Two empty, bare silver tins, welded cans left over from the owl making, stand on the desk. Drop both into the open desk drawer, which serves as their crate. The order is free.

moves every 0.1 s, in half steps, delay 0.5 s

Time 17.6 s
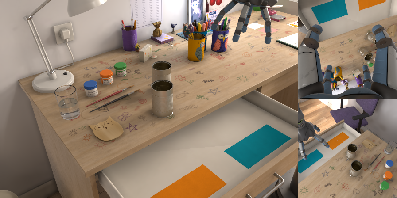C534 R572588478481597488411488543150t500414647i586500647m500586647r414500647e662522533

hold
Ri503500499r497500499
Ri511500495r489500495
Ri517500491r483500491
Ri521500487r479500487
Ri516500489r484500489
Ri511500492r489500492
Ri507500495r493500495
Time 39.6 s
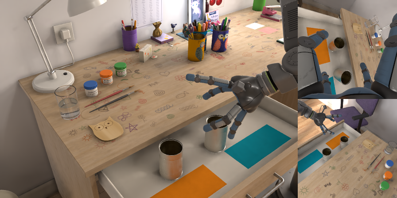C534 R538618417419557512515499599124t500429647i615500629m500570647r390500633e615550491

hold
hold
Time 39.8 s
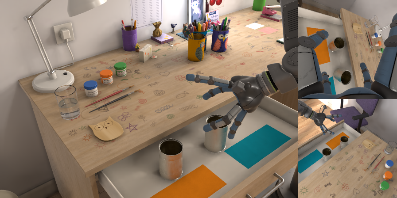C534 R538618417419557512515499599124t500429647i615500629m500570647r390500633e615550491

Rr496500496
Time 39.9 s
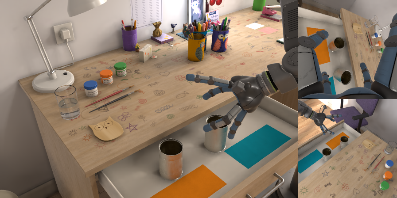C534 R538618417419557512515499599124t500429647i615500629m500570647r390500633e615550491

hold
hold
Rr493500494
hold
Rr496500496
Rr499500499
hold
Rr497500497
Rr497500498
hold
Rr499500499
done
